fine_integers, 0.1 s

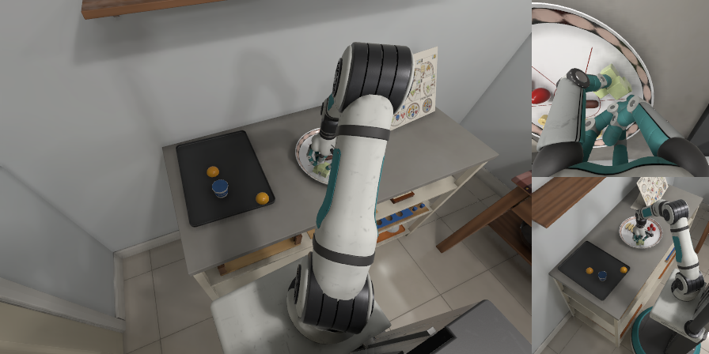R 501 -316 900, 0 0 -100, 89 45 0, 31, tips 0 -35 146, -20 7 92, 11 14 147, -11 15 147, 13 4 120. Base. Camera 10 153 1640, 55 -26 -79, -43 -90 0
50052,-31572,89997,16384,26758,35,3146,0,-3488,14646,-1987,725,9241,1112,1445,14684,-1064,1462,14661,1335,441,12001,0,0,0

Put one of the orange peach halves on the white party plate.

49958,-31524,92005,16392,26771,36,3080,0,-3418,14675,-1982,691,9320,1130,1482,14695,-1056,1433,14651,1573,536,11716,1,-8,0
